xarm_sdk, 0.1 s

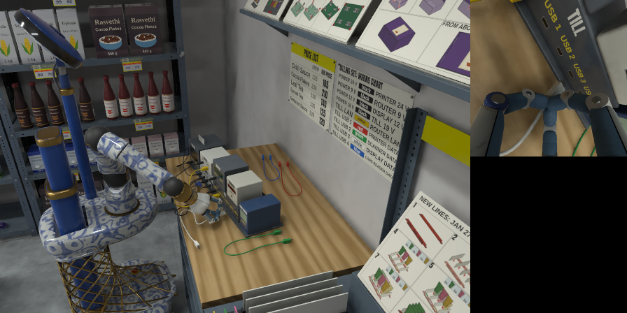R 388 -379 882, 68 1 -73, 38 -86 34, 1, tips 0 -9 133, 5 3 131, -8 7 134. Base. Camera -64 -1529 1790, 37 80 -46, 90 -43 -2
arm.set_servo_cartesian([387.9, -379.4, 881.5, 154.9, -36.2, 39.1])
arm.set_gripper_position(3)
arm.move_thumb(0.0, -8.7, 133.1)
arm.move_index(4.9, 3.2, 131.3)
arm.move_middle(-7.8, 6.7, 133.9)
base.move(0.0, 0.0, 0.0)

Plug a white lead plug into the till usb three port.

arm.set_servo_cartesian([387.9, -379.2, 881.7, 154.9, -36.1, 38.9])
arm.set_gripper_position(0)
arm.move_thumb(0.0, -0.7, 128.1)
arm.move_index(-2.1, -1.8, 126.3)
arm.move_middle(2.2, -1.3, 125.9)
